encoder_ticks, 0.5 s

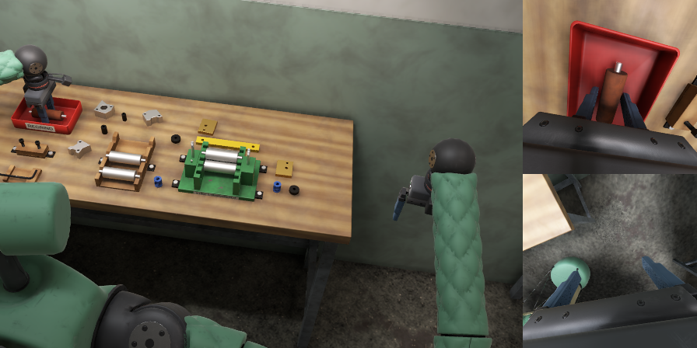R joints -59 84 85 108 95 -115 14, 511 -714 235, 0 0 -100, 0 -100 0, 110. L joints 93 63 -95 104 91 -87 -42, 758 411 21, 0 0 -100, -99 -13 0, 41. Torso joints 551. Base. Camera -305 -482 1228, 64 12 -76, 25 -97 6
1376,3008,3016,3278,3134,736,2206,110,3110,2766,966,3228,3080,1055,1570,41,551,0,0,2048

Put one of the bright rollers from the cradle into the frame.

1376,3007,3017,3278,3134,736,2205,110,3125,2767,981,3230,3094,1030,1571,41,551,0,0,2048
